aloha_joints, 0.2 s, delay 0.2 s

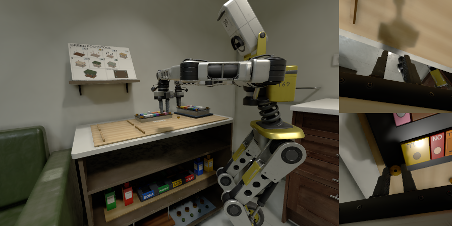R joints 83 60 -78 51 -96 92 130, 498 -534 893, 0 0 -100, -65 76 0, 23. L joints 93 5 -90 63 -88 92 16, 517 -4 926, 0 0 -100, -67 -74 0, 31. Torso joints 357. Base. Camera 318 870 1075, 19 -97 -18, -98 -18 -4
[1.620, 0.089, -1.567, 1.100, -1.530, 1.606, 0.275, 0.28, 1.444, 1.042, -1.365, 0.896, -1.681, 1.605, 2.276, 0.21, 0.357, 0.000, 0.000, 0.000]

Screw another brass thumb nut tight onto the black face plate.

[1.620, 0.089, -1.567, 1.100, -1.530, 1.606, 0.275, 0.28, 1.437, 1.040, -1.349, 0.894, -1.690, 1.609, 2.374, 0.35, 0.357, 0.000, 0.000, 0.000]
